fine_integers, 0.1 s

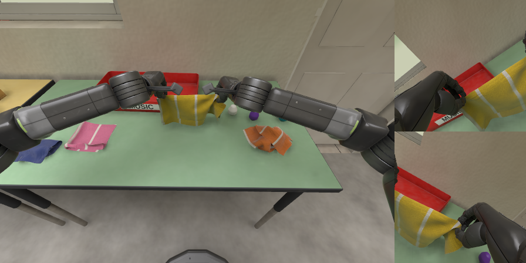R 630 -79 157, 37 20 -91, 93 -2 37, 0, tips 16 44 122, 21 58 125, 4 57 124, -13 54 122, -28 56 109. L 633 124 174, 41 -6 -91, -91 2 -41, 0, tips 16 -44 123, 22 -55 126, 4 -54 124, -13 -49 121, -28 -52 109. Base. Head 0 40. Camera 141 0 513, 68 0 -74, 0 -100 0
62995,-7874,15703,20694,21026,6218,0,1560,4374,12157,2126,5771,12485,394,5716,12404,-1262,5378,12155,-2784,5609,10907,63270,12389,17418,-19751,20394,-4944,0,1600,-4370,12273,2167,-5549,12560,386,-5367,12389,-1274,-4948,12129,-2757,-5167,10921,0,0,0,8,6978

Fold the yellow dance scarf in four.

62968,-8025,17186,20432,20786,6543,7,1638,4914,11936,2027,5265,12312,404,5673,12415,-1263,5407,12157,-2777,5605,10908,63275,12349,17480,-19753,20392,-4946,0,1599,-5164,11927,2028,-4805,12302,398,-5230,12320,-1275,-4940,12130,-2750,-5163,10921,-2,-1,-1,18,6978
